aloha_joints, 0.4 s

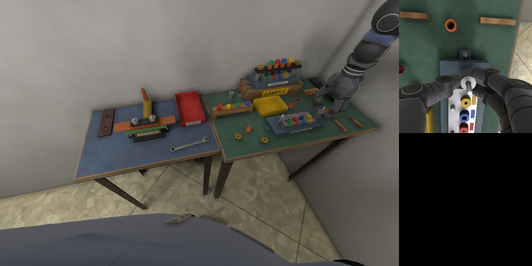R joints 122 48 -128 106 -74 16 -64, 738 -381 71, -2 -4 -100, -89 -46 3, 12, tips 0 -18 177, 15 16 178, -15 19 178. Torso joints 548. Base. Camera 127 13 555, 57 16 -80, 27 -96 -1
[2.133, 0.831, -2.236, 1.851, -1.292, 0.275, -1.123, 0.08, 0.000, -0.018, 0.177, 0.015, 0.016, 0.178, -0.015, 0.019, 0.178, 0.548, 0.000, 0.000, 0.000]

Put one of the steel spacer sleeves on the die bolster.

[2.133, 0.831, -2.236, 1.851, -1.291, 0.275, -1.123, 0.14, 0.000, -0.023, 0.177, 0.015, 0.021, 0.178, -0.015, 0.024, 0.178, 0.548, 0.000, 0.000, 0.000]
